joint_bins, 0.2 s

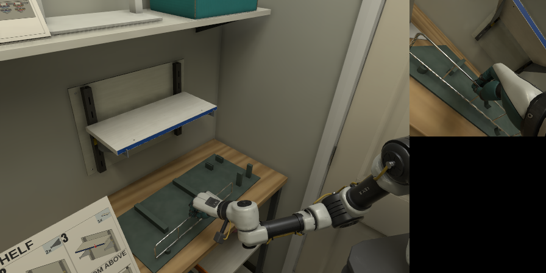R joints -9 25 96 -39 -54 68, 426 -487 74, 25 -43 -87, 66 -58 48, 0, tips 16 48 122, 22 53 126, 6 46 124, -13 47 122, -27 50 110. Torso joints 455. Base. Camera 559 200 830, -19 -83 -53, -98 20 4

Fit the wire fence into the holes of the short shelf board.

130 129 135 133 120 117 0 128 128 128 128 128 128 128 128 128 128 128 128 128 128 128 128 128 128 128
